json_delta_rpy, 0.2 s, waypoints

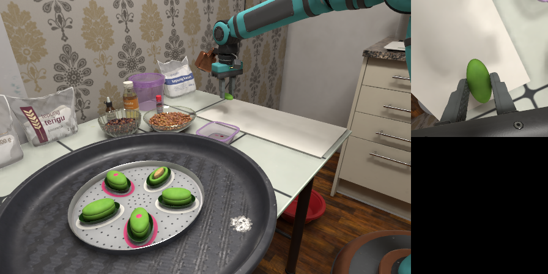R 785 -248 96, 0 -1 -100, 48 88 -1, 31. Camera 343 678 449, 45 -76 -46, -87 -50 -2

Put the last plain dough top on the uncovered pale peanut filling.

{"arm": {"position": {"x": -4.8, "y": 69.0, "z": 0.6}, "rotation": {"roll": 0.0, "pitch": 0.1, "yaw": -8.0}, "grip": 0.26}}
